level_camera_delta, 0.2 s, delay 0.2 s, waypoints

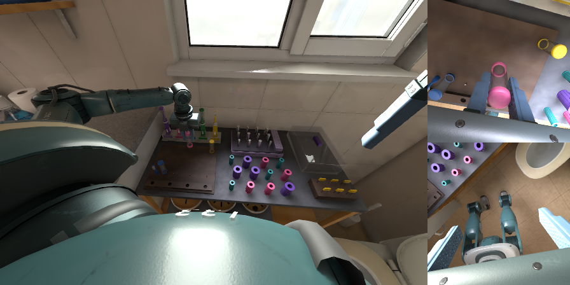R 267 137 105, 0 100 0, 85 0 -53, 110. L -113 452 455, 1 100 0, 100 -1 -8, 25. Base. Head 32 47. Camera 605, 0 73 69, 100 0 0

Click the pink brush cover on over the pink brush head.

R500500500 L463439573501500500496 B500500500 E496498
